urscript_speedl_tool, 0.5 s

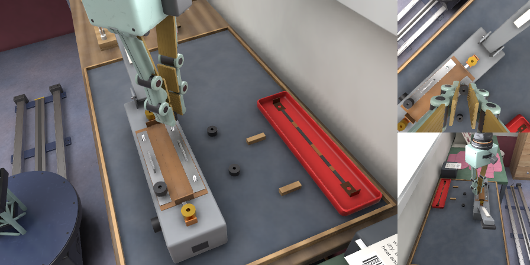R -85 336 383, 0 100 0, 51 0 86, 18. Camera 1245, -8 72 69, 99 11 0

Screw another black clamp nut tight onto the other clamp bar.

speedl(in_tool([0.004, -0.002, 0.010, 0.01, 0.00, -0.08]), a=5)
rq_move(255)
